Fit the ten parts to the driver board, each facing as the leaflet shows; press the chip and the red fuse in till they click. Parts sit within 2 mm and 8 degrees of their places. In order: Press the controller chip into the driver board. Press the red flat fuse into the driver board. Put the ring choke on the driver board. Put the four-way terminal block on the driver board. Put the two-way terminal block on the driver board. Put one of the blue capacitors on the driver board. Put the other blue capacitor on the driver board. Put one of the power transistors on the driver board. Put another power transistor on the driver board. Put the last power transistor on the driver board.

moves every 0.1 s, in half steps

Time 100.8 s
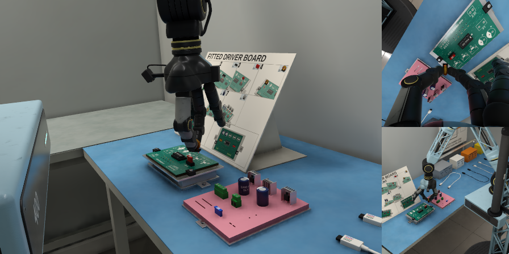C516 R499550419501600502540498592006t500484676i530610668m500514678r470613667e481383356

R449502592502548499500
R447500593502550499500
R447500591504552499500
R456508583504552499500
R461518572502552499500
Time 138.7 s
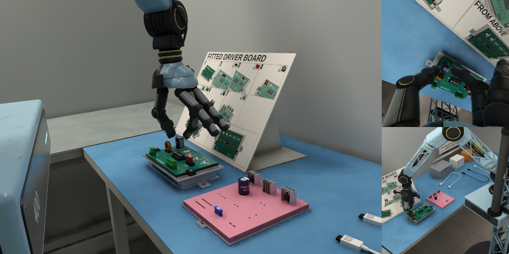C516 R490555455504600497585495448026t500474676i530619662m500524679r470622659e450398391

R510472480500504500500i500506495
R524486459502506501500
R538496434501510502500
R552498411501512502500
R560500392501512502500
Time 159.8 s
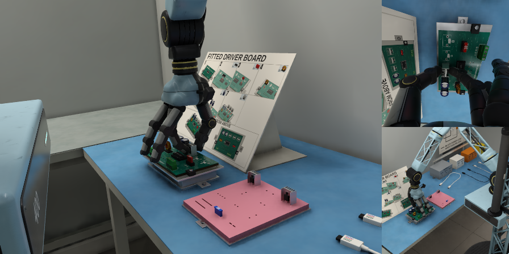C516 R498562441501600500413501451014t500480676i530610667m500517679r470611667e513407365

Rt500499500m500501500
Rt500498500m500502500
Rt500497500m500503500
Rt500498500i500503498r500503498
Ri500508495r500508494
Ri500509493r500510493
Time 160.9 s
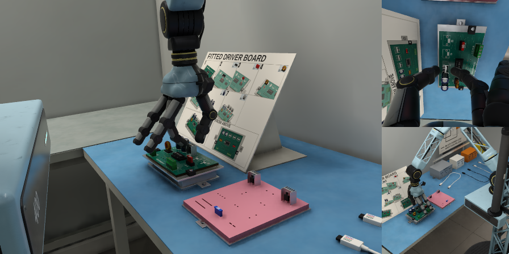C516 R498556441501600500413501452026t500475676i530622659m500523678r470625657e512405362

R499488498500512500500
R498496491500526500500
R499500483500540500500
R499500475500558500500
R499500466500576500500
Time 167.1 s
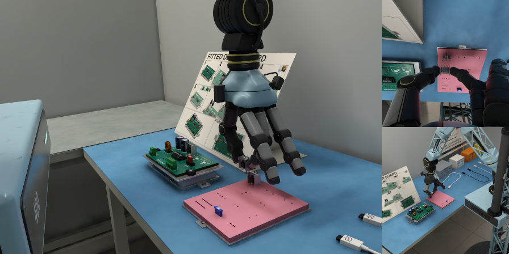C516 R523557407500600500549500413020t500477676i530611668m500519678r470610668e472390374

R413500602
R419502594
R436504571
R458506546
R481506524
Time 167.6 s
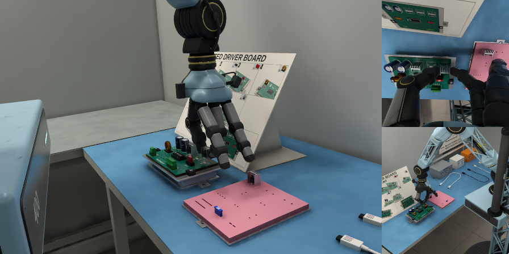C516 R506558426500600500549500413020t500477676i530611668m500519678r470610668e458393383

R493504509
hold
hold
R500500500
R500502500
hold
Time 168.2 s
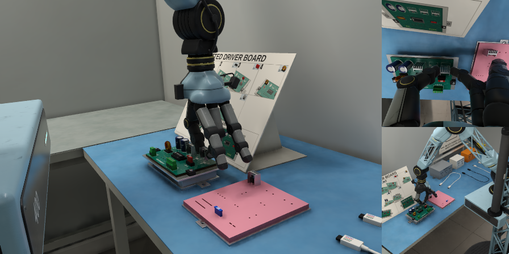C516 R506559426500600500549500413020t500477676i530611668m500519678r470610668e458393384

hold
hold
R501500498502500501500
R502502499504500501500
R504504499
R504506501
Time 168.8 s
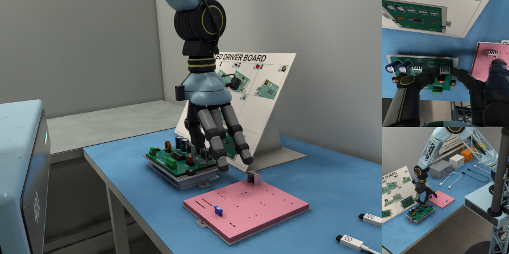C516 R506560426499600502549502413020t500477676i530611668m500519678r470610668e460393383

R499506502
R500504500
R501504498
R500504500
R500504500
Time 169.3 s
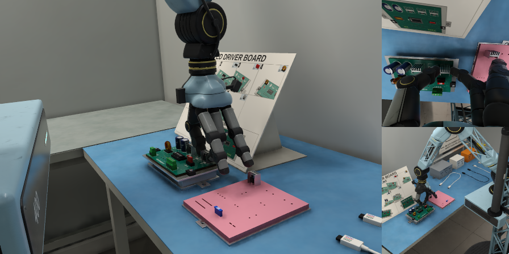C516 R507561426499600502549502413020t500477676i530611668m500519678r470610668e461394384

R500504500
R500504500
hold
R500498500
hold
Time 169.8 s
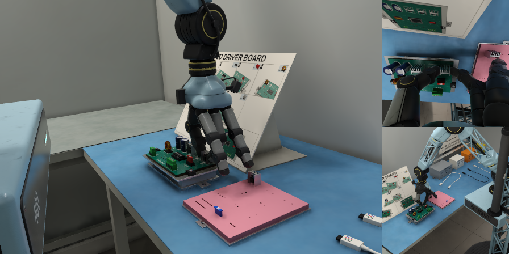C516 R507561426499600502549502413020t500477676i530611668m500519678r470610668e461394384

R500500500
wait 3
Rt500502499i500503498m500498499
Rt500501500i500501500m500499500
Rt500499500m500501500
hold
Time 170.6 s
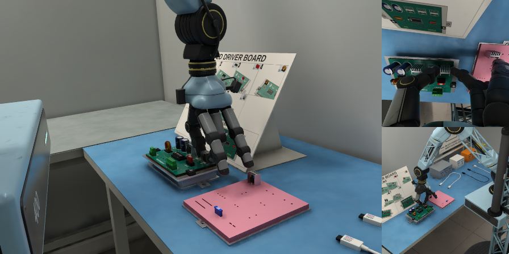C516 R506561426499600502549502413021t500476676i530612668m500520678r470610668e461394384

Rt500498500m500501500
Rt500498500m500501500
Rt500498500m500502500
Rt500499500
R501500498500498500500i500505496m500502500r500506496
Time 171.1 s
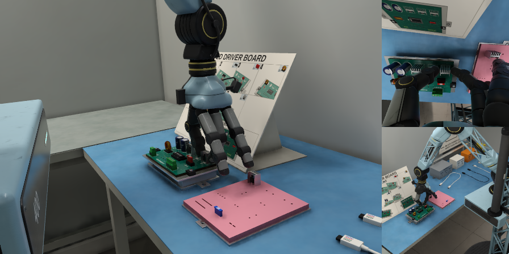C516 R507561426499600502549502413026t500474676i530612667m500523678r470611668e461394384

Ri500509493r500510493
R500494500i500510492r500511492
R498486499i500508494r500508494
R498476499t500501500i500505495m500498500r500505496
R500470500t500503499i500500499m500494498r500500499
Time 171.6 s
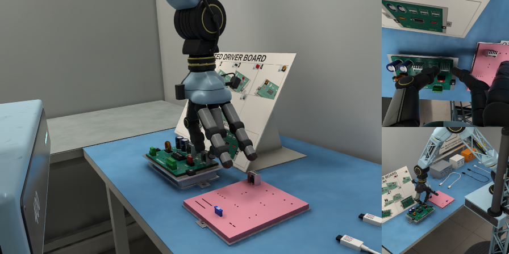C516 R506558426499600502550502413025t500474676i530622659m500523678r470623658e460393383

R502474501500496500500t500502500i500502498m500498500r500501498
R501486498500490500500i500504497m500498499r500501499
R497498495500478500500t500503499i500502498m500497499r500497503
R496500491500464500500t500501500i500504497m500501500r500501499
R494498486500446500500
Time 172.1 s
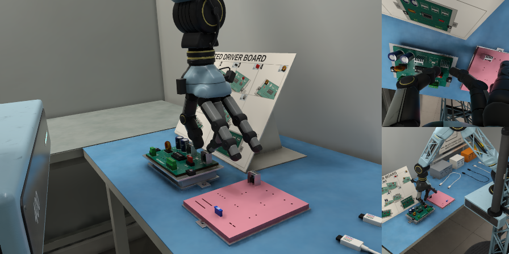C516 R506556425499600501566502425019t500477675i530624658m500520677r470622659e460390379

R490498483500428500500
R488500478500412500500
R487500471500400500500
R486500467500394500500
R486498463500390500500
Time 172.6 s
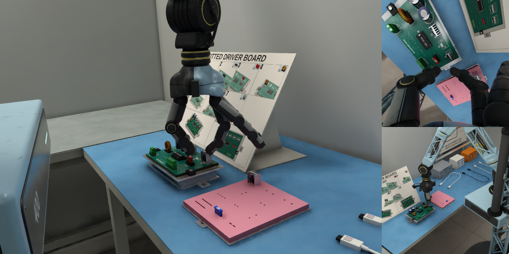C516 R502555418499600500600501502021t500477676i530624658m500521678r470624656e468387371

R488500463500390500500
R492500462500390500500
R499500466500390500500
R505500468500390500500
R512500472500392500500
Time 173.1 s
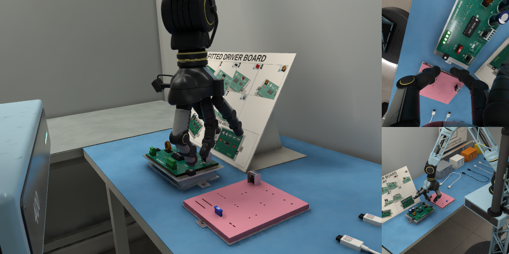C516 R502556409500600500550500586021t500477676i530624658m500521678r470625656e478384361

R517500476500394500500
R524498482500396500500
R531500486500398500500
R536500490500400500500
R541500493500402500500
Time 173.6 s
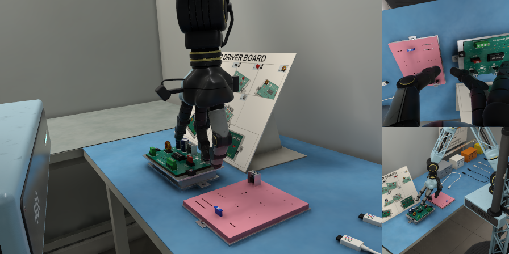C516 R509555405501600500459501591021t500477676i530624658m500521678r470625656e491385352

R545500496500404500500
R546500499500404500500
R548500501500404500500
R546500500500406500500
R544500500500408500500
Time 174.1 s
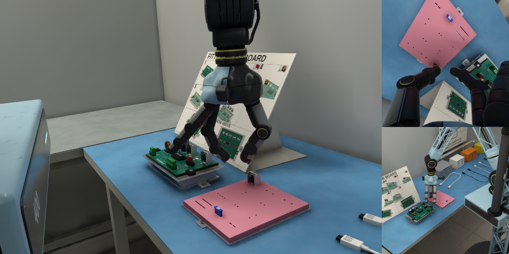C516 R521555405500600500404501527021t500477676i530624658m500521678r470625656e507391342

R539500503502410501500
R534500504502414501500
R530502502500422500500
R522504502500438500500
R516510502500456500500
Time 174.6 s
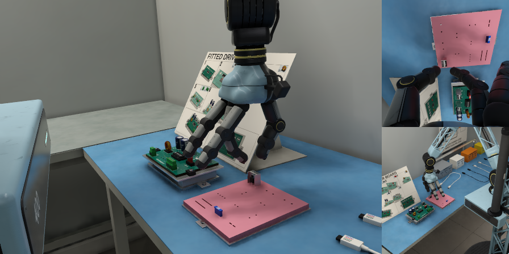C516 R529556406500600500409500460021t500477676i530624658m500521678r470625656e520398332

R508518500500472500500
R504520501500486500500
R500516500
R500510500
R500504500501500498500
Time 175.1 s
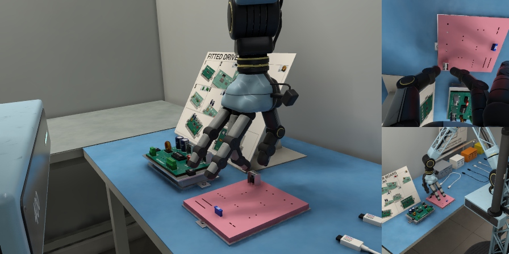C516 R530560406500600500413500451021t500477676i530624658m500521678r470625656e524402333

hold
hold
hold
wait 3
R501506498
R499512498
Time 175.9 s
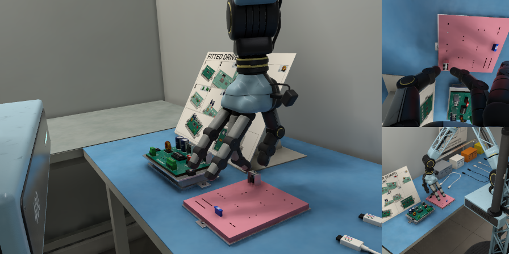C516 R530560406500600500413500451021t500477676i530624658m500521678r470625656e523402333

R498520499
R498526499
R500526500
R500522500
R501514498
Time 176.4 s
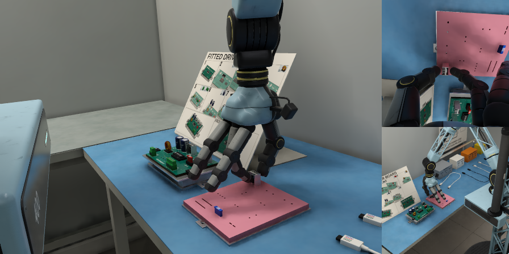C516 R530566406500600500413500451021t500477676i530624658m500521678r470625656e526405336

R500510500t500501500m500499500
Rt500505500m500496500
hold
Rt500505500m500496500
Rt500505500m500496500
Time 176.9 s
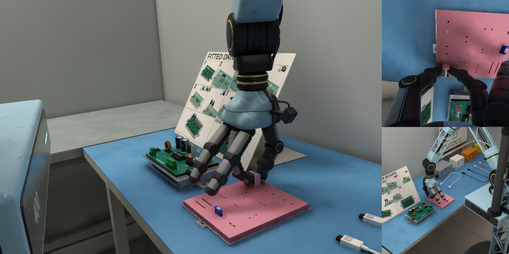C516 R530568406500600500413500451014t500481676i530624658m500518678r470625656e526405337

Rt500501500m500499500
Rt500502499i500499501m500496498r500498502
Ri500497503r500497503
R500498500t500503499i500495504m500495499r500495504
R500490500i500495504r500494505
R500476500i500496503r500494505
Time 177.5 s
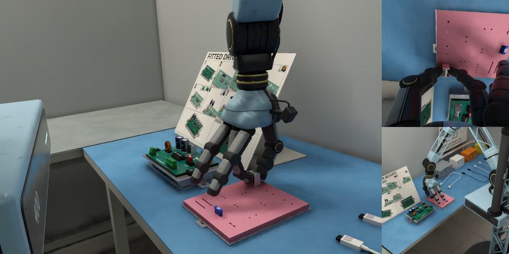C516 R530567406500600500413500451012t500482676i530619662m500517678r470620661e526405337

R498454501t500503499i500495504r500495504
R492438506i500495504m500495498r500494504
R474438524r500494504
R456448546
R434470571i500500499
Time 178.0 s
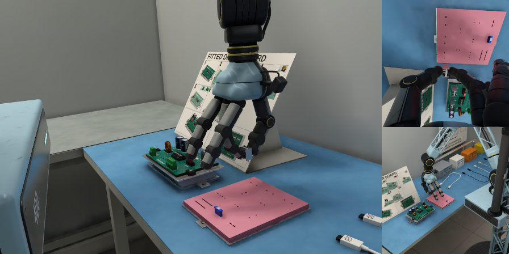C516 R525553411500600500413500451011t500482676i530613666m500517678r470611667e519398334

R420486583
R415498586i500499500
R419502581i500498502
R436510563
R458520544
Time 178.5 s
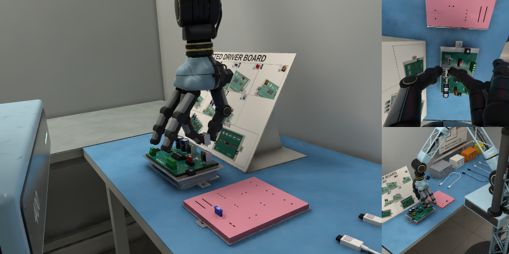C516 R505552431501600499413500451011t500482676i530612667m500517678r470611667e513400352

R479530521
R494532507i500500499
R500526500
R501516498i500500499
R500506500
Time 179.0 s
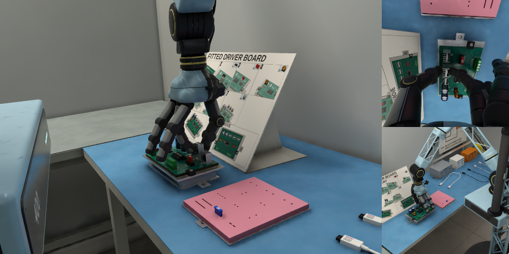C516 R502559434500600500413500451011t500482676i530610667m500517678r470611667e514404358

R501502498
hold
hold
hold
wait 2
R502500501499500502500
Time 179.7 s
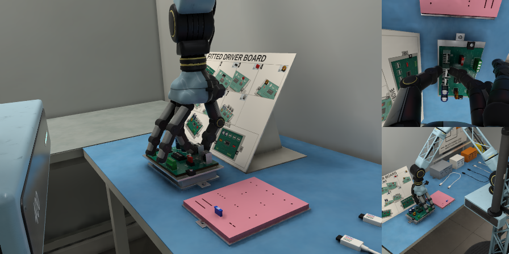C516 R502560434500600500413500451011t500482676i530610667m500517678r470611667e514404358

R502504501498500508500
R500506500496500507500
R500506500
R498504499499500502500
R500504500
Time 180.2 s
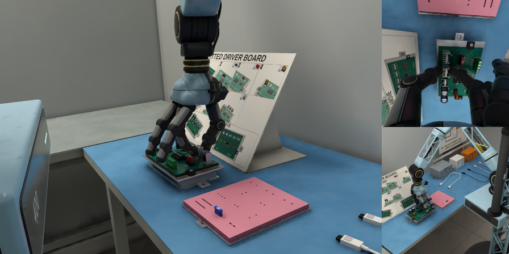C516 R502561434496600498413496451011t500482676i530610667m500517678r470611667e518407358

R501504498
R500504500
R500504500
R500504500
R500504500
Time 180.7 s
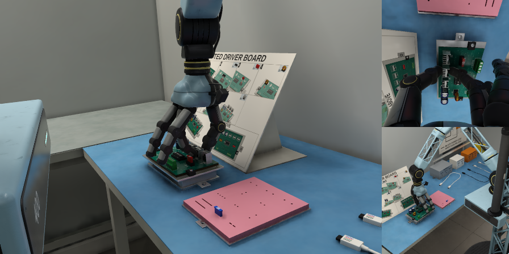C516 R502562434496600498413496451011t500482676i530610667m500517678r470611667e518408358

hold
R500500500
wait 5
Rt500502500m500497499
Rt500501500m500499500
Rt500499500m500501500
hold
Rt500499500m500501500
Rt500498500m500501500
Rm500502500
Rm500501500
R500498500t500499500i500507496r500507495
R500492500t500499500i500509494r500510493
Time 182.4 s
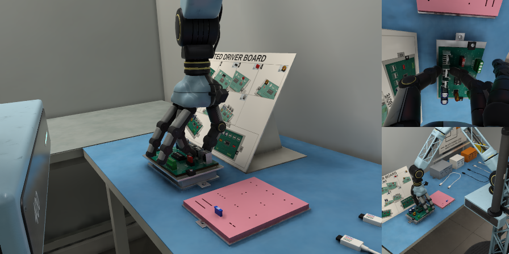C516 R502562434496600498413496451017t500479676i530612666m500519678r470612666e518408358

R500484500i500510493r500510493
R501474498i500507494r500507494
R501462498501500498500t500498500i500505496m500502500r500504496
R499450498505500497500t500494500i500502498m500505500
R497438497510500494500t500491500i500504496m500508500r500502498
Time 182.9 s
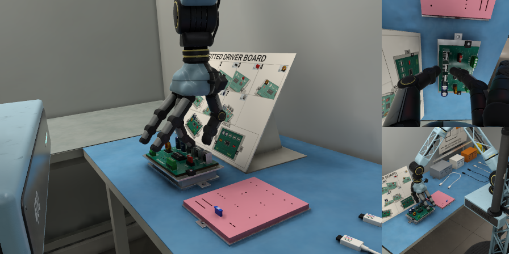C516 R502554434497600500413497451021t500477676i530622659m500521678r470623658e515402354

R496428493517500490500t500489500i500503497m500510500
R494424490522500488500t500491500i500503497m500509500
R493430488525500486500i500504496
R494440490525500484500
R494454490528500483500
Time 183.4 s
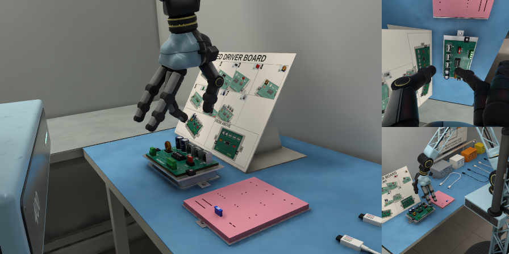C516 R501536432509598519414517452044t500465676i530622659m500532678r470624657e497384340

R494466490527500485500i500503497
R496480491522500488500
R496490493518500488500i500503497e427472502
R495496495512498493500e451484505
R497498497507498496500e474492503
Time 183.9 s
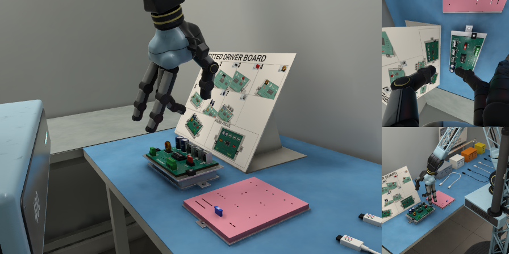C516 R500531430519591537417535457045t500465676i530621660m500533678r470624657e477375337

hold
Ri500503497
hold
R501500498
Ri500503497
hold
Ri500503497
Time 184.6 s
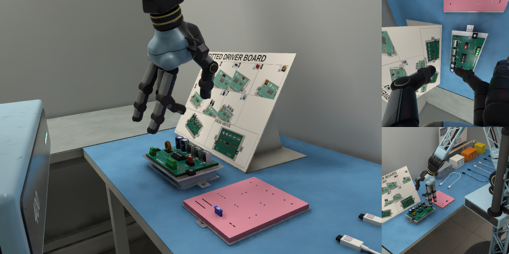C516 R500531430519590538417536457045t500465676i530619662m500533678r470624657e476374337

Ri500503497
Ri500503497
Ri500507494
hold
Ri500507493
Ri500503497
hold
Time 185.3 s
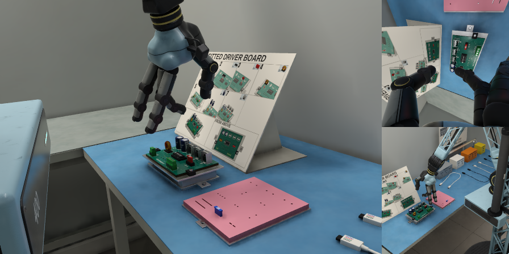C516 R500531430519590538417536457045t500465676i530622659m500533678r470624657e476374337

hold
Ri500504496
hold
hold
hold
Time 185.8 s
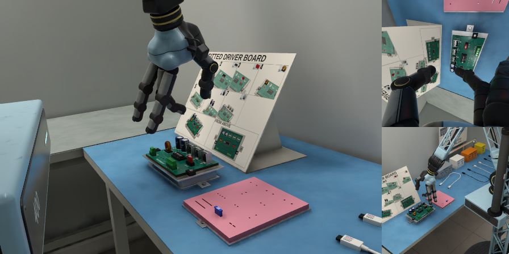C516 R500531430519590538417536457045t500465676i530622659m500533678r470624657e476374337

hold
hold
hold
hold
hold
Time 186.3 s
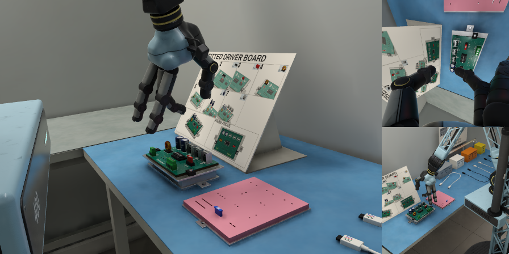C516 R500531430519590538417536457045t500465676i530622659m500533678r470624657e476374337

done
